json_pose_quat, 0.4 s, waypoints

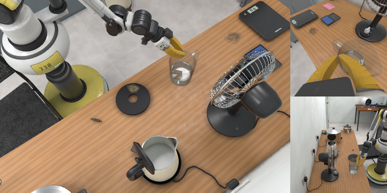R 526 532 122, 40 50 -76, 83 -55 7, 1. Camera 989 101 1036, -38 17 -91, 56 83 -8
{"arm": {"position": [0.526, 0.532, 0.122], "rotation": [0.131, -0.822, -0.455, -0.318], "gripper": 0.001}}

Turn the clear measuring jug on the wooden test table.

{"arm": {"position": [0.523, 0.524, 0.122], "rotation": [0.153, -0.790, -0.508, -0.307], "gripper": 0.000}}
